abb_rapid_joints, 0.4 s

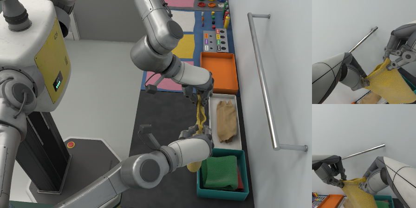R joints 38 90 -47 126 34 -7 114, 611 -249 376, 19 85 -49, 97 -9 23, 0, tips 17 42 134, 18 59 135, 7 48 68, -11 46 61. L joints 143 15 -120 81 -82 51 -90, 616 -162 387, 24 7 -97, -97 6 -24, 0, tips 16 -39 135, 18 -55 136, 7 -49 68, -11 -47 60. Torso joints 702. Base. Camera 525 -720 1036, -5 64 -77, 100 7 0
T_ROB_R: MoveAbsJ [38.2,90.3,-46.8,125.7,33.9,-7.0,114.5], vmax, fine, tool0;
T_ROB_R: g_MoveTo 0.0;
T_ROB_R: Set_thumb [17.1,41.7,133.8];
T_ROB_R: Set_index [17.6,58.9,135.0];
T_ROB_R: Set_middle [7.3,48.2,67.5];
T_ROB_R: Set_ring [-11.0,46.1,60.5];
T_ROB_L: MoveAbsJ [142.7,14.9,-120.4,81.3,-82.5,50.5,-90.4], vmax, fine, tool0;
T_ROB_L: g_MoveTo 0.0;
T_ROB_L: Set_thumb [16.5,-38.6,135.3];
T_ROB_L: Set_index [17.9,-55.5,135.6];
T_ROB_L: Set_middle [6.9,-48.7,67.5];
T_ROB_L: Set_ring [-10.8,-46.8,60.3];
Set_torso [701.9];
Set_base [0.0,0.0,0.0];

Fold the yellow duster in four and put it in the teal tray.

T_ROB_R: MoveAbsJ [37.0,90.0,-46.6,125.5,33.5,-6.6,114.4], vmax, fine, tool0;
T_ROB_R: Set_thumb [18.0,57.3,128.0];
T_ROB_R: Set_index [20.3,43.1,128.5];
T_ROB_R: Set_middle [7.2,48.2,67.4];
T_ROB_R: Set_ring [-11.0,45.7,60.4];
T_ROB_L: MoveAbsJ [141.2,14.9,-118.7,81.4,-85.0,52.0,-88.9], vmax, fine, tool0;
T_ROB_L: Set_thumb [18.3,-58.9,127.8];
T_ROB_L: Set_index [20.8,-36.7,128.0];
T_ROB_L: Set_middle [6.9,-49.0,67.6];
T_ROB_L: Set_ring [-10.8,-46.1,60.6];
Set_torso [700.9];
Set_base [0.1,-0.2,0.0];
